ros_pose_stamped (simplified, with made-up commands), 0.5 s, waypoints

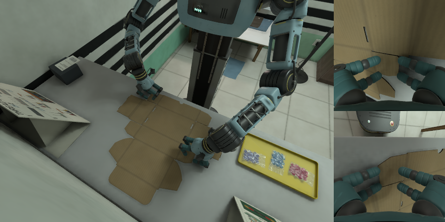R 362 -148 2, 0 37 -93, -1 93 37, 31, tips 19 -24 109, 19 23 109, -19 23 109, -19 -23 109. L 547 146 3, 10 -38 -92, 3 93 -38, 29, tips 18 22 109, 19 -23 109, -19 -23 109, -19 23 109. Base. Camera 792 179 653, -50 -28 -82, -48 88 -1
right_pose: {position: {x: 0.3617, y: -0.1479, z: 0.0016}, orientation: {x: -0.003, y: 0.983, z: 0.186, w: 0.001}}
right_gripper: {position: 0.0307}
right_thumb: {thumb_x: 0.0186, thumb_y: -0.0236, thumb_z: 0.1092}
right_index: {index_x: 0.0186, index_y: 0.0232, index_z: 0.1091}
right_middle: {middle_x: -0.0186, middle_y: 0.0233, middle_z: 0.1091}
right_ring: {ring_x: -0.0186, ring_y: -0.0235, ring_z: 0.1094}
left_pose: {position: {x: 0.5474, y: 0.1460, z: 0.0027}, orientation: {x: 0.007, y: 0.980, z: -0.192, w: 0.051}}
left_gripper: {position: 0.0288}
left_thumb: {thumb_x: 0.0180, thumb_y: 0.0222, thumb_z: 0.1087}
left_index: {index_x: 0.0186, index_y: -0.0228, index_z: 0.1091}
left_middle: {middle_x: -0.0186, middle_y: -0.0228, middle_z: 0.1091}
left_ring: {ring_x: -0.0186, ring_y: 0.0233, ring_z: 0.1089}
base: {forward: 0.0000, left: 0.0000, turn_left: 0.000}

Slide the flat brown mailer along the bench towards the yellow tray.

right_pose: {position: {x: 0.3593, y: -0.1515, z: -0.0005}, orientation: {x: 0.001, y: 0.982, z: 0.191, w: 0.000}}
right_gripper: {position: 0.0326}
right_thumb: {thumb_x: 0.0186, thumb_y: -0.0247, thumb_z: 0.1112}
right_index: {index_x: 0.0186, index_y: 0.0228, index_z: 0.1094}
right_middle: {middle_x: -0.0186, middle_y: 0.0228, middle_z: 0.1094}
right_ring: {ring_x: -0.0186, ring_y: -0.0257, ring_z: 0.1112}
left_pose: {position: {x: 0.5463, y: 0.1542, z: 0.0134}, orientation: {x: 0.007, y: 0.980, z: -0.193, w: 0.050}}
left_gripper: {position: 0.0348}
left_thumb: {thumb_x: 0.0193, thumb_y: 0.0291, thumb_z: 0.1116}
left_index: {index_x: 0.0186, index_y: -0.0227, index_z: 0.1085}
left_middle: {middle_x: -0.0186, middle_y: -0.0227, middle_z: 0.1085}
left_ring: {ring_x: -0.0186, ring_y: 0.0224, ring_z: 0.1085}
base: {forward: 0.0002, left: 0.0008, turn_left: 0.000}
